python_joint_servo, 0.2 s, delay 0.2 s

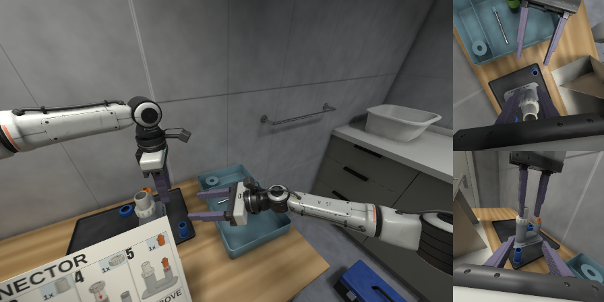R joints 67 30 -91 85 -32 22 -84, 518 95 132, 16 94 -31, 99 -17 0, 74. L joints 103 34 -102 84 101 -87 -29, 524 187 186, 0 0 -100, -98 -22 0, 44. Torso joints 376. Base. Camera 159 -1 567, 85 0 -53, 0 -100 0
right.servo_j([1.173, 0.532, -1.596, 1.491, -0.554, 0.384, -1.459])
right.gripper.move(0.074)
left.servo_j([1.803, 0.596, -1.779, 1.472, 1.765, -1.516, -0.503])
left.gripper.move(0.044)
torso.move(0.376)
base.move(0.000, 0.000, 0.000)

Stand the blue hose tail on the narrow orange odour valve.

right.servo_j([1.184, 0.531, -1.506, 1.262, -0.504, 0.632, -1.526])
left.servo_j([1.701, 0.544, -1.867, 1.555, 1.693, -1.349, -0.152])
